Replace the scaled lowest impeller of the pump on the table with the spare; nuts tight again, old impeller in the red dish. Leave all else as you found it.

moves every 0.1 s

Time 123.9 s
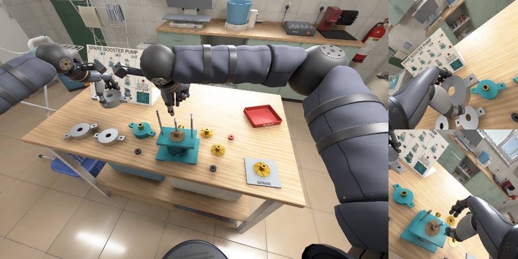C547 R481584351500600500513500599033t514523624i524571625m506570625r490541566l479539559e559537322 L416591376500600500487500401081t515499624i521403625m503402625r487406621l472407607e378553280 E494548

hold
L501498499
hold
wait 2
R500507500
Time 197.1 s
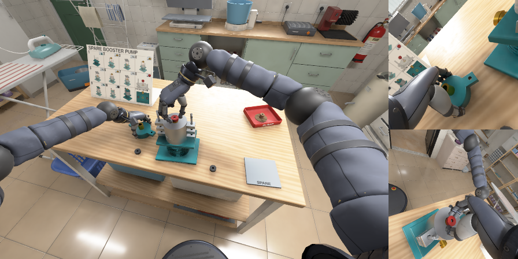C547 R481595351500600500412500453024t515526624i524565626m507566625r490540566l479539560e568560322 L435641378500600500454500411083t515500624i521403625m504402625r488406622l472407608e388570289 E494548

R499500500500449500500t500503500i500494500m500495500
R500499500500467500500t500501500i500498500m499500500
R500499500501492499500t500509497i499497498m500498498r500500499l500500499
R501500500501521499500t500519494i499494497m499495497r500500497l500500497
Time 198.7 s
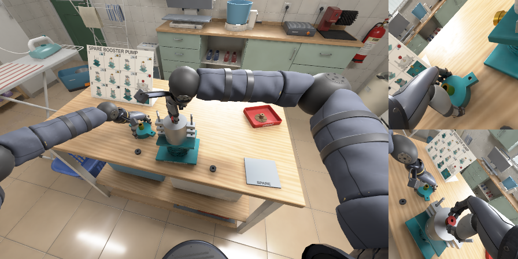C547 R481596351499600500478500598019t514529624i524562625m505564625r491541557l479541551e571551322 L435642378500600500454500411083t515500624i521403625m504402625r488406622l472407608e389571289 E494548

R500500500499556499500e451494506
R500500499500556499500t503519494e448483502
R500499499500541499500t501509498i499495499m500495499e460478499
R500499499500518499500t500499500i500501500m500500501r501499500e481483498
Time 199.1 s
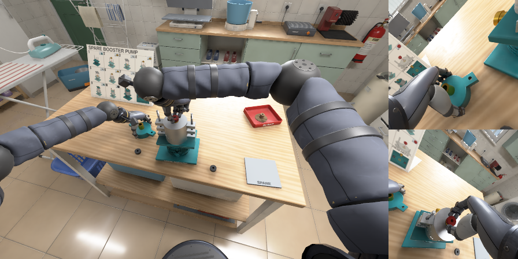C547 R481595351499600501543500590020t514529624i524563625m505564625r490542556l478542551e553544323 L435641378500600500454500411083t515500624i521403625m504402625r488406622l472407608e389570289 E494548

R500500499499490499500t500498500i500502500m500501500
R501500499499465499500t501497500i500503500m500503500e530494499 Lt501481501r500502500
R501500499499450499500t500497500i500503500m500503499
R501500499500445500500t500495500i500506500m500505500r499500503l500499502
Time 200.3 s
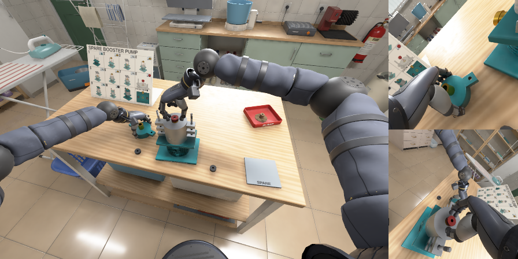C547 R481595351500600500400500509033t514523624i524571625m506571625r490540565l479539559e579552320 L435641378500600499454499411083t515500624i521403625m504402625r488406622l472407608e388570289 E494548

R500500500500453500500t501504501i500495500m500495500e470534506
R500501500500447500500i500495500m500495500
R499501500500444500500t500505500i500495500m500495500
R499500500500448500500t500506500i500495500m500495500
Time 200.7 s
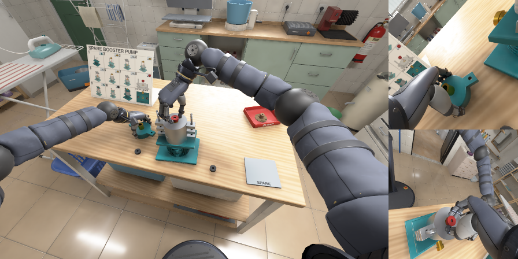C547 R481595351499600500423499436023t516527625i524564626m506564625r490540566l479539560e562561323 L435642378500600499454499411083t515500624i521403625m504402625r488406622l472407608e389570289 E494548

R499499499500468500500t500501500i500495500m500495500
R500499499500492499500t500503499i500498500m500499500
R501500500501521499500t500513496i499496498m500497498r500501498l500500499e524500499
R502500500501544499500t501522493i498492497m500494496r500500497l500500497
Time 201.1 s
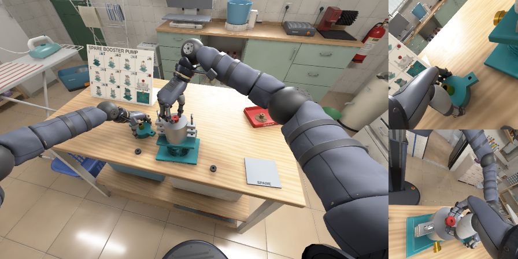C547 R481595351500600500420500440020t514527625i524563625m506562625r490540565l479539559e558560323 L435642378500600499454499411083t515500624i521403625m504402625r488406622l472407608e389570289 E494548

R502499500500553500500t503526491i498490496m499491495
R501499499500553500500t504524492i498489496m499490495r500500497
R500499499500550500500t505523493i498488496m499489496r500500497l501501498e535489493
R499499499500547501500t505522493l501501498
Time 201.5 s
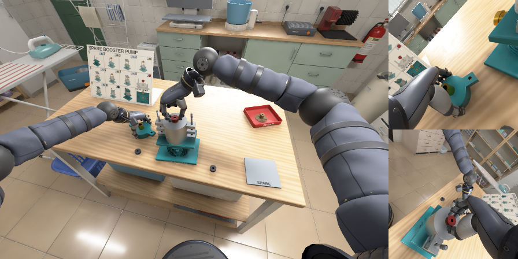C547 R481595351501600500400501503018t513529624i523563625m506562624r490540562l479540556e576559320 L435642378500600499454499411083t515500624i521403625m504402625r488406622l472407608e389570289 E494548

R500499499501545501500r500500497l501501498
R500499499501544500500t505523492l500500498e505491499 Le500501500
R499499499500545500500
R499499499500548500500r500501497l500500498
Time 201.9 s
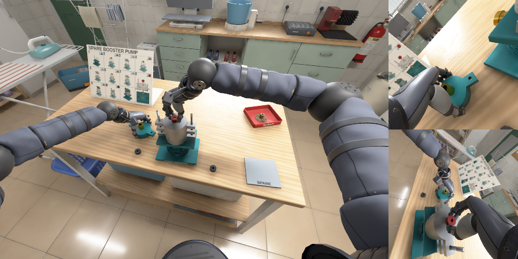C547 R482595351500600499430501571018t514529624i523563625m506562625r490540559l479540554e579555320 L435641378500600499454499411083t515500624i521403625m504402625r488406622l472407608e389571289 E494548

R499499499501552500500
R499499499501554500500
R499499499500555499500t505522493r499501499l500501499e454493508
R499499499500556499500e449488506 Lt502482500i499511501r500503501e500498500
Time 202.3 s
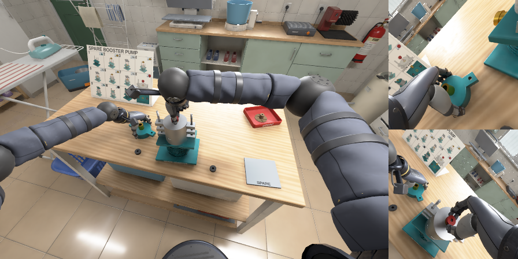C547 R482596351499600499503501600018t515529624i523563625m506562625r490541557l478541552e565553323 L435642378500600499454499411083t515500624i521403625m504402625r488406622l472407608e389571289 E494548

R498499499501555499500e449474501
R499499499501537499500r500501499l500501499e464476499
R499498500501515499500 Lr500501500
hold
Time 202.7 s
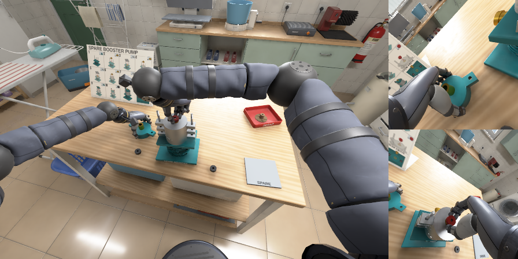C547 R482596351500600500545500589018t515529624i523563625m506562625r490542556l478542551e552545323 L435642378500600500454500411083t516500624i521404625m504402625r487406622l472407608e389570289 E494548

hold
hold
hold
Rt502514496i499492498m500494498e499494499
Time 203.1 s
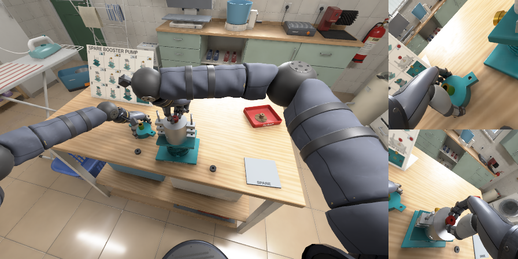C547 R482595351500600500545500589018t515529624i523564625m506562625r490542556l478542551e551545323 L435642378500600500454500411083t516500624i521403625m504402625r487406622l472407608e389570289 E494548

R499499500500496500500t500502500i500499500m500499500
R499499500500477500500t500499500i500501500m500501500e520494500 Lt500482501m501504500r501502500
R499499500500457500500t500498500i500502500m500502500
R500500500500447500500t501497500i500503500m500503500e547501497
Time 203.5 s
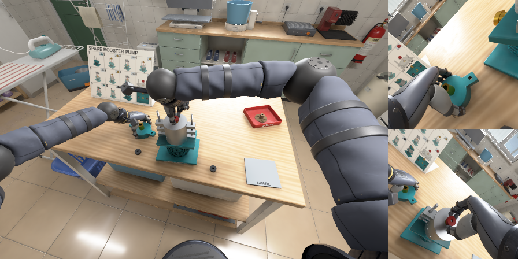C547 R481596351500600500513500599023t515527625i523565626m505564625r490542556l478542551e559543323 L435642378500600499454500411083t516500624i521403625m504402625r488406622l472407608e389570289 E494548

R500500499500445500500t500495500i500506500m500507500r500499502l500499501
R500500499500446501500m501507500r500497503l500500503e544507492
R500500500500449501500t500497500r500499506l500499504
R501499500500453501500t500499500i500501500m501501500r500499504l501498506
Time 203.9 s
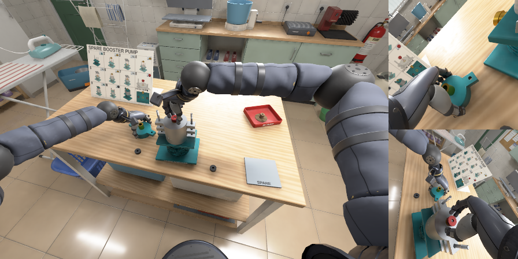C547 R481595351501600500431500572034t515522625i524571626m506571626r490540560l478541554e577545320 L435641378500600499454499411083t516500624i521403625m504402625r488406622l472407608e389570289 E494548

R501499501500457501500r500500503l501498503 Lt499482500i499511502
R500500501500459501500r500500502l500499502
R500500500499459500500r500500502l500500502
R500500500500459500500t500501500r500500502
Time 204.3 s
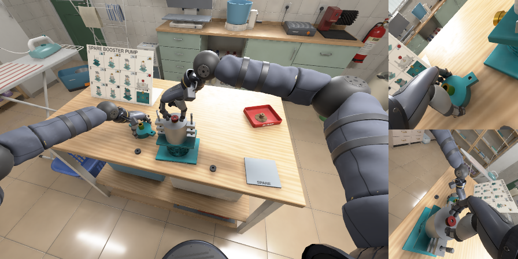C547 R481595351500600500402500518034t515522625i524571626m507571625r490540563l478540558e580551320 L435641378500600500454500411083t515500624i521403625m504402625r488406622l472407608e388570289 E494548

R500500501500457500500t500506500i500494500m500495500r500500503l501499502e479528505
R500501500500452500500
R500501500500447500500t500506500i500493500m500494500
R499500500500445500500t500505500i500493500m500494500
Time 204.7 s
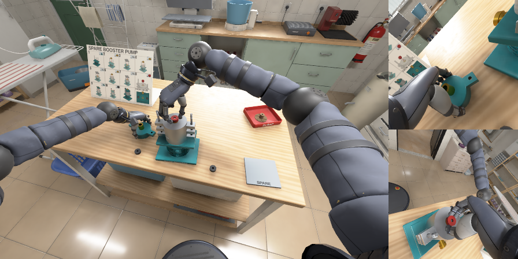C547 R481595351499600500415499448023t515527625i524565626m507565626r490540566l479539560e566560322 L434642378500600500454500411083t515500624i521403625m504402625r488406622l472407608e388570289 E494548

R499499499500453500500t499500500i500493500m500494500
R500499499500474499500t500507498i499495499m500497499
R501500500501501499500t501518494i499493497m499496497r500501498l500500498
R501501501501529499500t502527491i498491496m499493496r500500497l501500497
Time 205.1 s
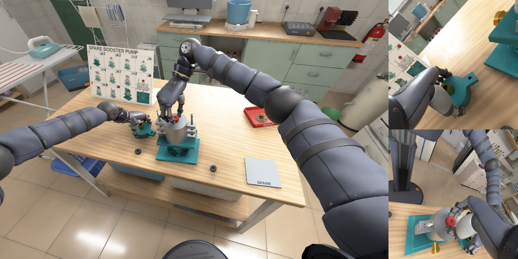C547 R482595351500600500428500430020t515528624i524563626m506562625r490540565l479539559e555560323 L435642378500600500454500411083t515500624i521403625m504402625r488406622l472407608e389570289 E494548

R501500500501548499500i498490496
R501499499500553500500i498487496m500491497r500500497l501501497
R500499499500552501500m500490496r500500497
R499499500500549500500t505523492l500500498
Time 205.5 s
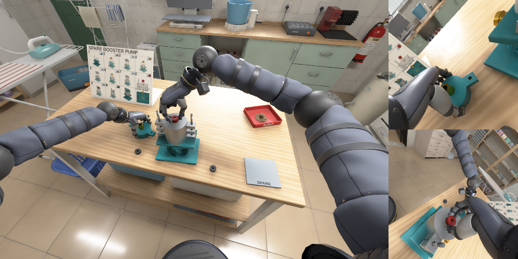C547 R481595351500600500400500500018t513529624i524563626m506563625r490540561l479540555e574561321 L435642378500600500454500411083t515500624i521403625m504402625r488406622l472407608e388570289 E494548

R500500500500546500500r500500497l500500498e522486495
R500500499500544500500e514480497
R500499499501543500500r500501497l500501498
R500500499501543500500e495483502
